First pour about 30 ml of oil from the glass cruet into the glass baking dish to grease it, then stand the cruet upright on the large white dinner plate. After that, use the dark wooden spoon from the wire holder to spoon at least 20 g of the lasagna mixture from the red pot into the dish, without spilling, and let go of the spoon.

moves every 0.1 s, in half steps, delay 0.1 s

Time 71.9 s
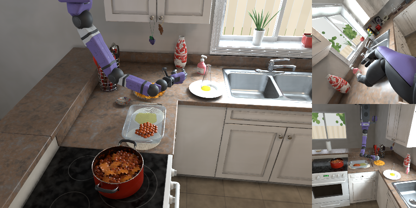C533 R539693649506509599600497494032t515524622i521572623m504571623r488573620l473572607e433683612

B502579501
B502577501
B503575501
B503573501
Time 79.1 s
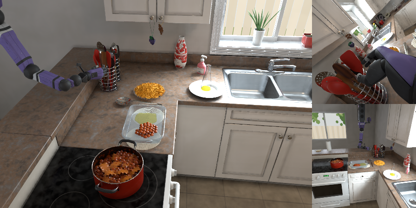C533 R403693667505509599600497495032t515524622i521572623m504571623r488573620l473572607e302683628

hold
hold
hold
hold
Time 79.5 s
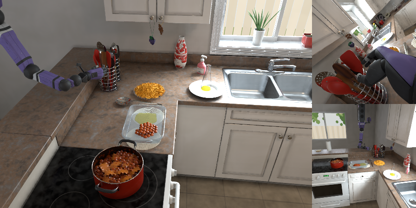C533 R403693667505509599600497495032t515524622i521572623m504571623r488573620l473572607e302683628

hold
hold
hold
hold
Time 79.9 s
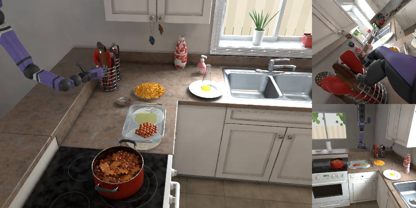C533 R403693667505509599600497495032t515524622i521572623m504571623r488573620l473572607e302683628

hold
hold
hold
hold
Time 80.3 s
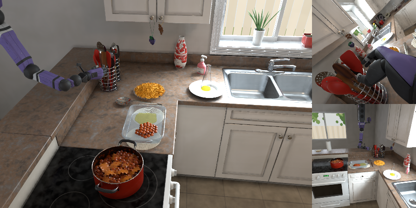C533 R403693667505509599600497495032t515524622i521572623m504571623r488573620l473572607e302683628

hold
hold
hold
hold
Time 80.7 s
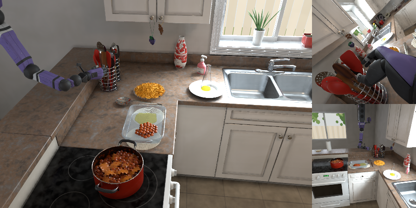C533 R403693667505509599600497495032t515524622i521572623m504571623r488573620l473572607e302683628

hold
hold
hold
hold
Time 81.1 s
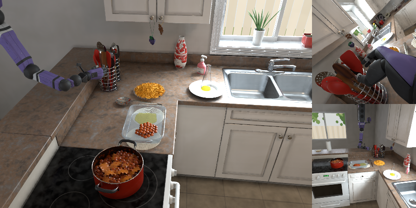C533 R403693667505509599600497495032t515524622i521572623m504571623r488573620l473572607e302683628

hold
hold
hold
hold
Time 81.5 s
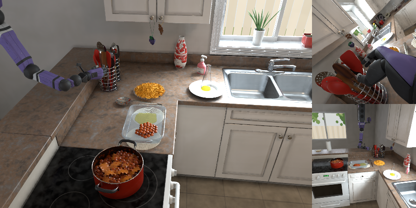C533 R403693667505509599600497495032t515524622i521572623m504571623r488573620l473572607e302683628

hold
hold
hold
hold
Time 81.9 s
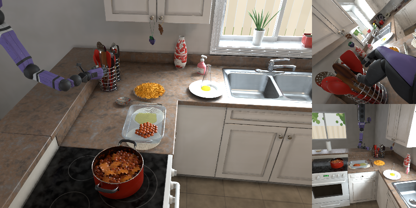C533 R403693667505509599600497495032t515524622i521572623m504571623r488573620l473572607e302683628

hold
hold
hold
R494502517500502500500
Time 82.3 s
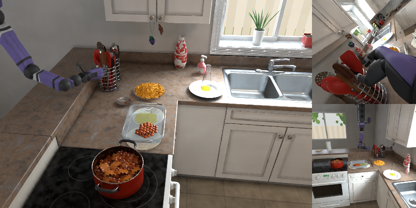C533 R403693667505509599600497495032t515524622i521572623m504571623r488573620l473572607e302683628

R488502532500504500500
R483506543500504502500
R488504538500504502500
R493504537
